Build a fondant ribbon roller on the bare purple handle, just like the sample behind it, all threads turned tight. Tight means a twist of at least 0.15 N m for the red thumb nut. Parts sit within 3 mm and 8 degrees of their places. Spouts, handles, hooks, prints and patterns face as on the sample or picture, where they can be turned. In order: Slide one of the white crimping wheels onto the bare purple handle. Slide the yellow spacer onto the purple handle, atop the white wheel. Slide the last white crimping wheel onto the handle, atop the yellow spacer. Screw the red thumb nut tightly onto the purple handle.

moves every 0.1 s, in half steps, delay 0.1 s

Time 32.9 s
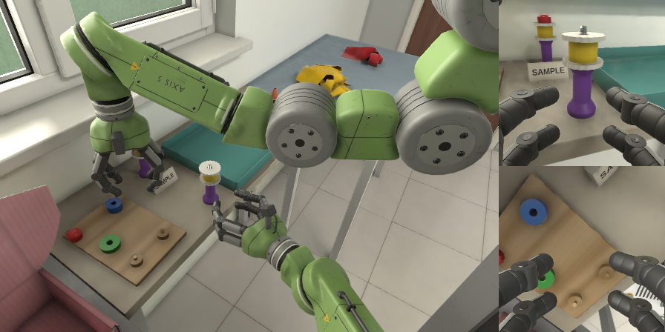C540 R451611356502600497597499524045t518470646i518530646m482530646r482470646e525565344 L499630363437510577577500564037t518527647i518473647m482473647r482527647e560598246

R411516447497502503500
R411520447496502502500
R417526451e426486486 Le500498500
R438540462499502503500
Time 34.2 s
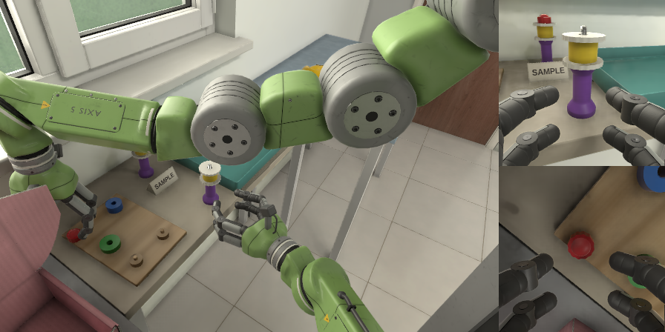C540 R424626341502600494597500523045t518470646i518530646m482530646r482470646e500562340 L499630363437510577577500564037t518527647i518473647m482473647r482527647e560598246

R502516499t500506499i500492498m500491498r500509498 L487500516
R503526501t500503500i500497500m500497500r500503500 L479500527
R503534501t500504499i500494499m500494499r500506499 L473502534
R502530499t500500501i500501501m500502501r500498501 L470504537
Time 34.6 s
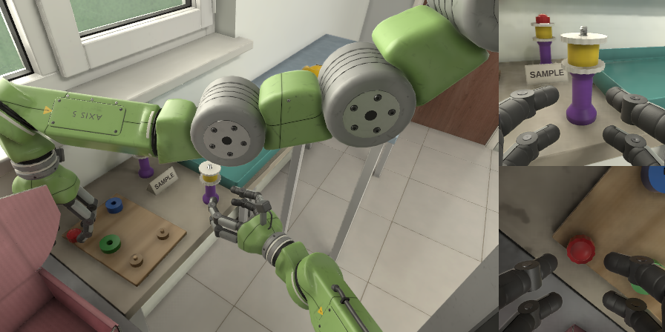C540 R424629341502600494597500523035t518474646i518525645m482524645r482476645e500562340 L496631366437510577577500564037t518527647i518473647m482473647r482527647e559598250

R502522499t500503500i500496500m500495500r500505500 L470504537
R501510497t500499501i500502501m500502501r500498501 L476502530
Ri500502501m500502501r500498501 L485502520
L492500508
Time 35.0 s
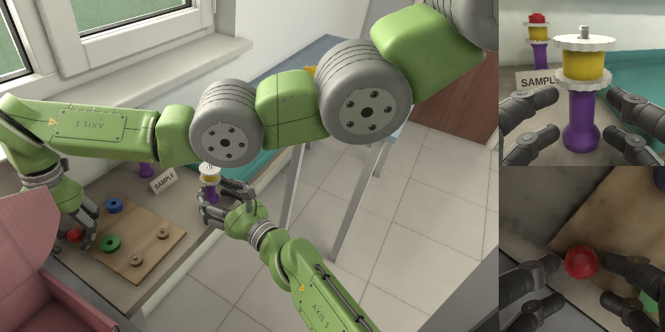C540 R424635341502600494597500523032t518476646i518523646m482523646r482477646e499563340 L490631374437510577577500564037t518527647i518473647m482473647r482527647e555596259

L498498501
Rm500501500
hold
Rt500503500i500498500m500497500r500503500 Lt500497500i500503500m500503500r500497500
Rt500505500i500495500m500495500r500505500 Lt500494500i500505500m500505500r500495500
